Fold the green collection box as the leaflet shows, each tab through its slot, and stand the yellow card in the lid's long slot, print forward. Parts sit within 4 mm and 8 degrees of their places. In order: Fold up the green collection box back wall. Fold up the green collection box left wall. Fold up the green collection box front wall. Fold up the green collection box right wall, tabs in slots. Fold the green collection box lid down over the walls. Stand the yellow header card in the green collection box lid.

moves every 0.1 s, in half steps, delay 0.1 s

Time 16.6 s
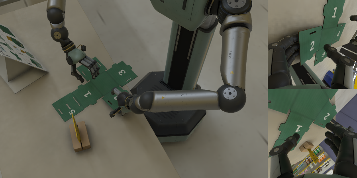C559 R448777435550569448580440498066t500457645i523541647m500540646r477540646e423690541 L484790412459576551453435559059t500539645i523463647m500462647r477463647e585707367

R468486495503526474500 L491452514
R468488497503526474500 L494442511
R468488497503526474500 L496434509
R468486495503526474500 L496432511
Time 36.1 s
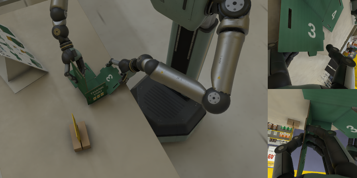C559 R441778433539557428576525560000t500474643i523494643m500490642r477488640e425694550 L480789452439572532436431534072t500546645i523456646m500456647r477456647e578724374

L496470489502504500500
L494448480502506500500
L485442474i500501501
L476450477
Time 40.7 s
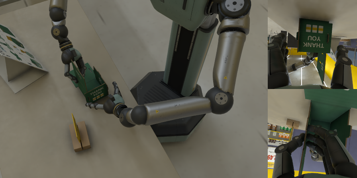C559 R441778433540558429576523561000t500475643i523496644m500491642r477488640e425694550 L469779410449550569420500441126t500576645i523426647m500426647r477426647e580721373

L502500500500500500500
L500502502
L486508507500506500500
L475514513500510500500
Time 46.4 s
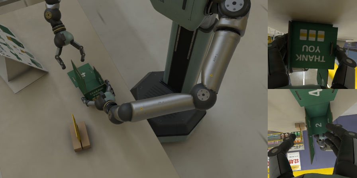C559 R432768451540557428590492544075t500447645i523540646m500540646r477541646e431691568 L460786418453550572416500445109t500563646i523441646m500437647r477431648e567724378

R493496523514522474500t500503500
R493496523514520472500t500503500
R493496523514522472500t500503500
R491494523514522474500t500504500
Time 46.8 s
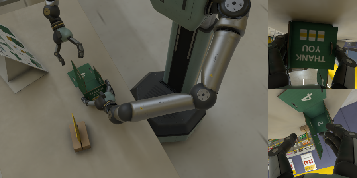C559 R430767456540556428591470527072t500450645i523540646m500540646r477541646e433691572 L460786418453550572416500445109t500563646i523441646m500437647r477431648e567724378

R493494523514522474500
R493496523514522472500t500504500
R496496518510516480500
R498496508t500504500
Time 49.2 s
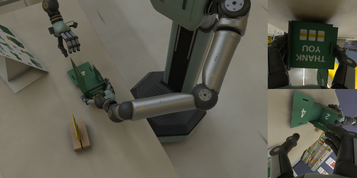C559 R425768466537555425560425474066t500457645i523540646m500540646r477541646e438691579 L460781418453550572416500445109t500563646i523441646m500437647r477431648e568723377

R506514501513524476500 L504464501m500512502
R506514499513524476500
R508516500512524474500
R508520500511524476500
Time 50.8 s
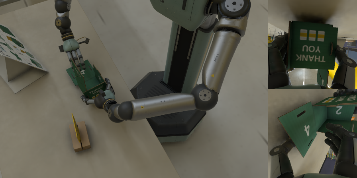C559 R435786454532556423521417448066t500457645i523541646m500540646r477541646e431696567 L460783418453550572416500445108t500563646i523441646m500437647r477429647e568723377

L504520501
L504516501
L502512500
hold
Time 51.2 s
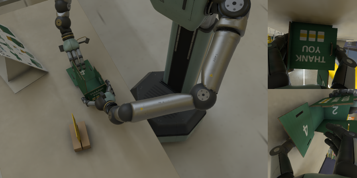C559 R435786454532556423521417449066t500457645i523541646m500540646r477541646e431696567 L460786418452550573416500445108t500563646i523441646m500437647r477429647e567724378

hold
Rt500501500
hold
R504486499496500499500
R511468498489500496500
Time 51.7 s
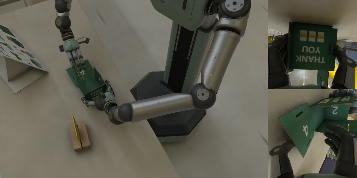C559 R435786454532555423521417449066t500457645i523540646m500540646r477541646e431696567 L460787418453550573416500445108t500563646i523441646m500437647r477429647e566724379

R516452493485502495500 L504508501
R520446484487502495500
R519448475489500496500
R521458470491500496500
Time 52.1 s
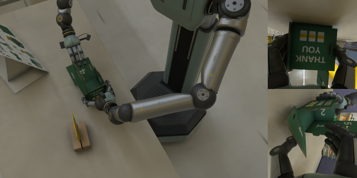C559 R438776452533547418518411457066t500457645i523541646m500540646r477541646e433695571 L460787418453550573416500445108t500563646i523441646m500437647r477429647e566724378

R523468470491500496500
R519478475493500496500t500502500
R517486479495500497500
R514492482
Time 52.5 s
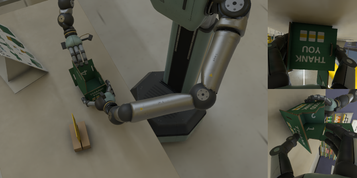C559 R442770446534541415515409462066t500457645i523541646m500540646r477541646e432695570 L460787418453550573416500445108t500563646i523441646m500437647r477429647e566724378

R512494484498500500500
R511494486498500500500
R512496484
R512496484498500500500
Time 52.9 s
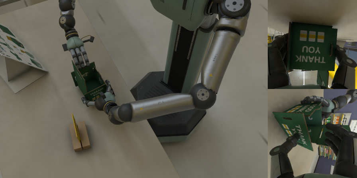C559 R444769442535539415515408464066t500457645i523541646m500540646r477541646e431696568 L460787418453550573416500445108t500563646i523441646m500437647r477429647e566724378

R511496486496500499500
R511496486t500502500
R511496488
hold
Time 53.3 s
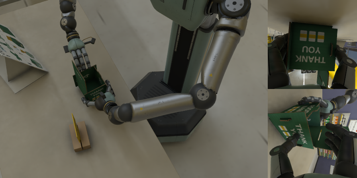C559 R445768440535538414515408465066t500457645i523541646m500540646r477541646e430697566 L460787418453550573416500445108t500563646i523441646m500437647r477429647e566724378

R508498493
Rt500503500
hold
R501496504
R490490520 L502506502
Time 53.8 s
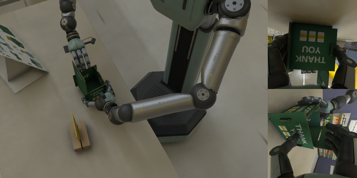C559 R446768440535539414515408464066t500457645i523541646m500540646r477541646e430696566 L460787418452550573416500445108t500563646i523441646m500437647r477429647e566724378

R481486531497496504500
R479484532495488513500t500499500
R483484521493482523500
R487482512492478527500
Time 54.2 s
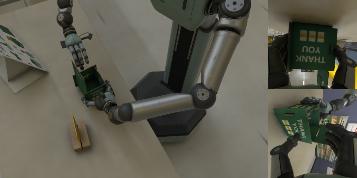C559 R442765446537538415523408468064t500459645i523541646m500540646r477541646e433695570 L460786418452550572416500445108t500563646i523442646m500437647r477429647e566724378

R495484505492476529500
R495484503492476529500
R495484505494478529500 L504506499
R495484505494478529500e493486492
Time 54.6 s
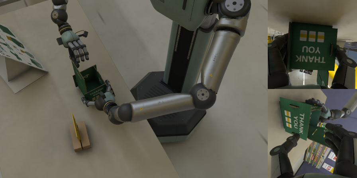C559 R440762447542542420547414480065t500458645i523541646m500540646r477541646e433693571 L460787418453550572416500445108t500563646i523441646m500437647r477429647e566724378

R495484505494476529500
R495484503491476531500
R497486504492478529500
R497484504494478529500
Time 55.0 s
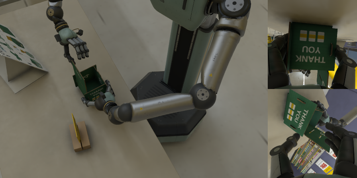C559 R438759448545548425568427494065t500458645i523541646m500540646r477541646e432691570 L460787418453550573416500445108t500563646i523441646m500437647r477429647e566724378

R495484503494476529500
R495484503494476529500
R496484501492478529500
R496488499492478529500
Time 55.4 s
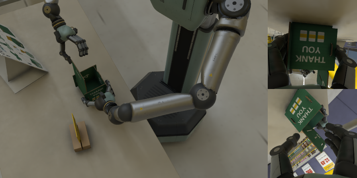C559 R437756449546554430582444511065t500458645i523541646m500540646r477541646e432689569 L460787418453550573416500445108t500563646i523441646m500437647r477429647e566724378

R495490497494478529500
R493490492494476529500
R494492491494476529500
R493494486492478529500
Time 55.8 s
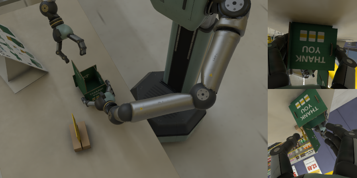C559 R435754448545561435589464528065t500458645i523541646m500540646r477541646e430687566 L460787418453550572416500445108t500563646i523442646m500437647r477429647e566724378

R493494486492478529500e488484477
R495496487494478529500e489480473
R496496489495482523500
hold
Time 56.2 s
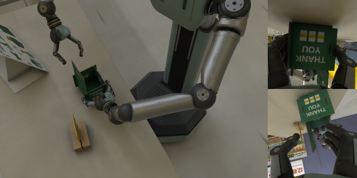C559 R433754446542567439588485544065t500458645i523541646m500540646r477541646e428684562 L460786418453550572416500445108t500563646i523442646m500437647r477429647e566724378

hold
hold
hold
R502496488497490514500
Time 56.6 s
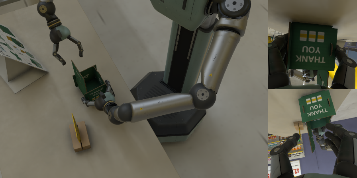C559 R433754445541567439588488546065t500458645i523541646m500540646r477541646e428683561 L460786418453550572416500445108t500563646i523442646m500437647r477429647e566724378

R507496475493482523500
R526496456494486517500
R544496448498496508500
R552496456
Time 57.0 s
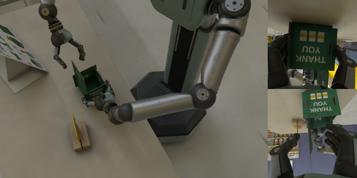C559 R436753439539570440584499554065t500458645i523541646m500540646r477541646e426682556 L460787418453550572416500445108t500563646i523442646m500437647r477429647e566724378

R555496473500500502500
R555500499
R551506521
R547516530e506502520
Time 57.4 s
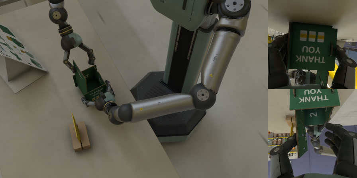C559 R448753435538571440584500554066t500457645i523541646m500540646r477541646e425682551 L460787418453550573416500445108t500563646i523442646m500437647r477429647e566724378

R545526528e503506517
R538536522
R527540516t500502500
R518538510t500503500
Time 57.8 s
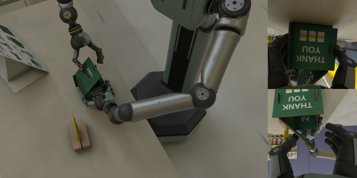C559 R455759440538570440584501554067t500456645i523541646m500540646r477541646e426684556 L460786418453550573416500445108t500563646i523442646m500437647r477429647e566724379

R511534504
R506528501
R502522500
R500518500t500502501
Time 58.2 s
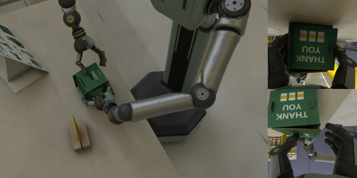C559 R457766441538570440584501554065t500457645i523541646m500540646r477541646e426686556 L459787418453550573416500445108t500563646i523442646m500437647r477429647e566724379

R500518500
R496518497
R493518494 Lt500487502i500510501m500512502
R491520494
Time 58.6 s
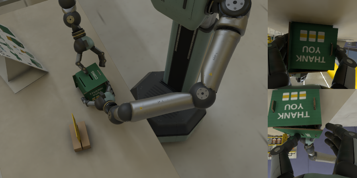C559 R456766440537570438584503554062t500461645i523541646m500540646r477541646e426687556 L460786418453550572416500445108t500564646i523442646m500437647r477429648e566724379

R491520494t500496501
R491520494t500494501 Lt500486502r500508502
R489520494t500491501
R489522494t500488502
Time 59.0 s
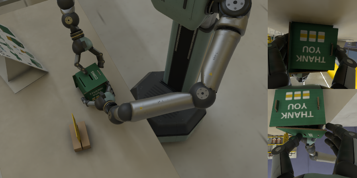C559 R455766439537569438584503554057t500466644i523541646m500540646r477541646e426687554 L460786418453550572416500445108t500564646i523442646m500438647r477433648e565724379

R489522494t500486502 Lr500500501
Rt500488501
Rt500487501
R496514497t500486501
Rt500485501 Li500509501m500511502r500504500
